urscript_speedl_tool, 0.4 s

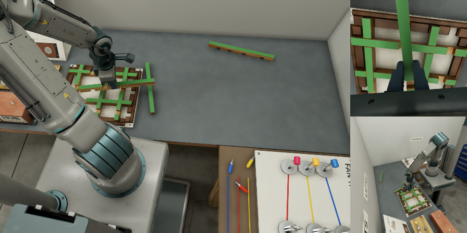R -241 823 563, 0 100 1, 11 0 -99, 14. Base. Camera 1762, -1 89 46, 100 2 0

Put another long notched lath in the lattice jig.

speedl(in_tool([-0.184, 0.136, 0.024, 0.00, 0.02, 0.37]), a=5)
rq_move(255)
set_base([0.000, 0.000, 0.000])
